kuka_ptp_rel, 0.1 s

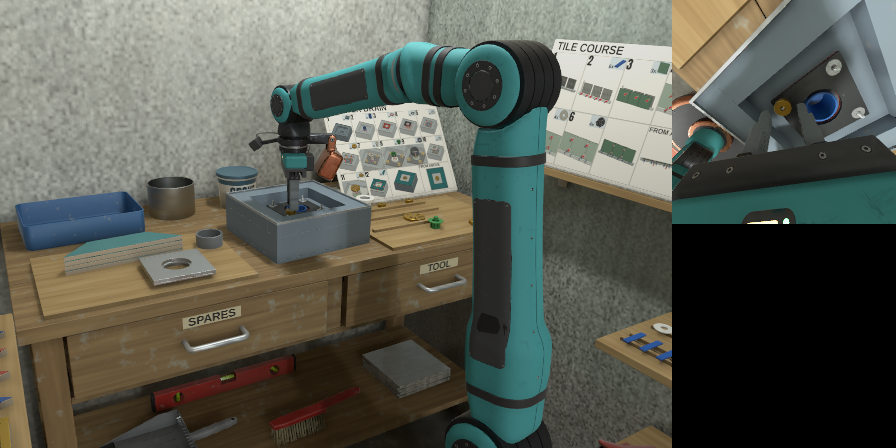R joints -6 2 103 0 74 118, 673 66 104, 0 0 -100, 93 -38 0, 37. Camera -466 682 517, 79 -51 -34, -53 -85 3

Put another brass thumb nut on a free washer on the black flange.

PTP_REL {A1 2.06, A2 -0.66, A3 0.64, A4 -0.01, A5 0.03, A6 -8.02}
